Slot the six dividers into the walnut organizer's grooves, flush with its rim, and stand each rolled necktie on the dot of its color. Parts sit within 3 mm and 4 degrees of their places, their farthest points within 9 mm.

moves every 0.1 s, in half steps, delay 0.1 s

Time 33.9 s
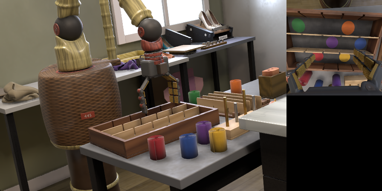C514 R507602628501600499577500564131e458463692

R582494564501500498460
R584492565501498498460
R581492566501498498460
R581492566501500498460
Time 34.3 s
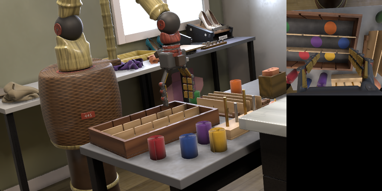C514 R524600641500600499577500564102e466462698

R582492564501500498460
R584492565501500498460
R582494567501500498460
R582490564501500498460
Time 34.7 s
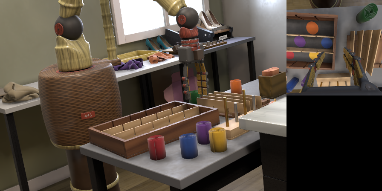C514 R542599655500600499577500564065e475464704

R582492564501500498460
R580492563501500498466
R574492558
R562492551
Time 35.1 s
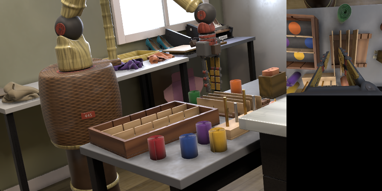C514 R561598668500600500577500564029e485468711

R543494536
R526496523
R510494510
R502494504
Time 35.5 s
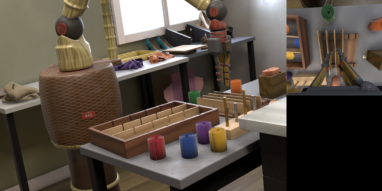C514 R571598676500600500577500564013e490471714

R497496500498500499500
hold
hold
hold
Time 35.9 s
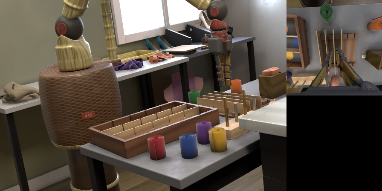C514 R572598677501600499577500564013e490470714

R497500500
R497508500
R497518500
R497528500
R497538500
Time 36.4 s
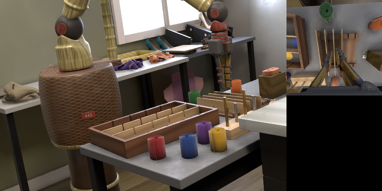C514 R572600677501600499577500564013e491472714

R497542500
R497540500
R496536502
R496526502
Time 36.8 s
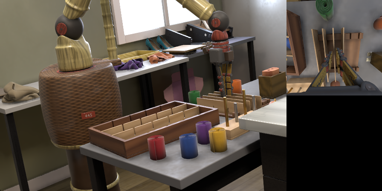C514 R572609676500600500577500564013e494477713

R496516502
hold
hold
R499496502501498498487
